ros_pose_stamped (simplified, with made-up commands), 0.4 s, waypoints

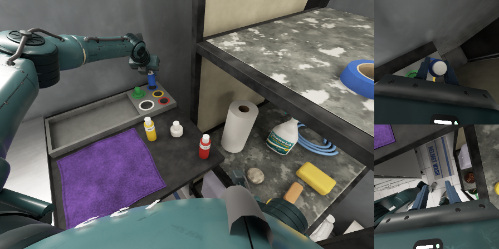R 251 -31 919, 21 38 -90, 70 -70 -13, 42. L 726 353 1011, 58 8 -81, 13 -99 -1, 33. Base. Head 15 48. Camera 106 20 1421, 65 17 -74, 26 -97 0
right_pose: {position: {x: 0.2506, y: -0.0312, z: 0.9191}, orientation: {x: -0.907, y: -0.359, z: -0.171, w: 0.140}}
right_gripper: {position: 0.0419}
left_pose: {position: {x: 0.7256, y: 0.3530, z: 1.0105}, orientation: {x: -0.950, y: -0.062, z: -0.305, w: 0.025}}
left_gripper: {position: 0.0329}
base: {forward: 0.0000, left: 0.0000, turn_left: 0.000}
head: {pan: 0.260, tilt: 0.838}

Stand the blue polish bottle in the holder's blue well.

right_pose: {position: {x: 0.2505, y: -0.0313, z: 0.9187}, orientation: {x: -0.907, y: -0.359, z: -0.171, w: 0.140}}
left_pose: {position: {x: 0.7338, y: 0.3616, z: 0.9936}, orientation: {x: -0.948, y: -0.074, z: -0.309, w: 0.029}}
left_gripper: {position: 0.0287}
